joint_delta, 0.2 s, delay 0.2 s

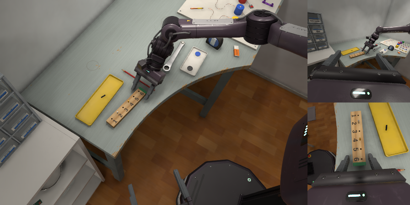R joints 60 32 -69 55 -61 8 -152, 616 -143 25, 14 55 -82, 97 -25 0, 58. L joints 10 104 -61 134 32 17 -114, 421 197 252, 66 -73 -14, -74 -67 2, 110. Torso joints 753. Camera 421 311 893, 13 -44 -89, -91 -41 7

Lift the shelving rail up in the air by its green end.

R498490495484506501498444 L517445558499393431495463
